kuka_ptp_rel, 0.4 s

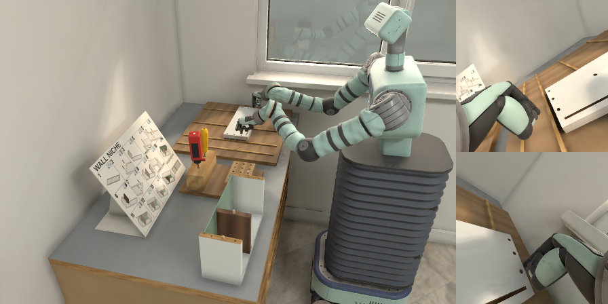R joints 36 19 1 79 0 -83 82, 636 -389 50, 29 -18 -94, 61 -72 33, 0, tips 18 37 67, 15 39 104, 5 37 63. L joints 58 10 -43 76 25 -83 95, 623 -32 80, 25 -19 -95, -96 -16 -23, 0, tips 18 -37 67, 14 -40 105, 5 -37 63. Torso joints 243. Base. Camera 293 1452 912, 22 -82 -52, -97 -25 -2

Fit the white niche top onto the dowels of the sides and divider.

R: PTP_REL {A1 -3.80, A2 4.55, A3 2.92, A4 5.74, A5 17.13, A6 3.59, A7 -13.68}
